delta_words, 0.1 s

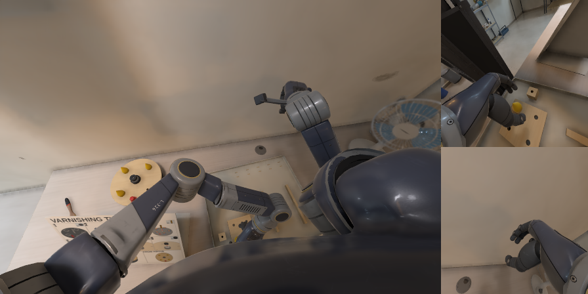R 227 364 421, 13 91 40, 27 -42 87, 36, tips 15 21 124, 23 72 125, 7 72 125, -10 40 66, -22 39 59. L 65 689 22, -22 97 12, 48 1 88, 59, tips 15 -10 125, 24 -83 125, 6 -84 125, -10 -40 66, -21 -39 59. Base. Head -17 57. Camera 786, 0 84 54, 100 0 0

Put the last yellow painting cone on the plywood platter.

R right 0t500499500m501500500r500500499l500500500 L right 13 down 4 near 16 cw 3 open 1t500500500i500500500m500500500r500500500l500500500 B500500500
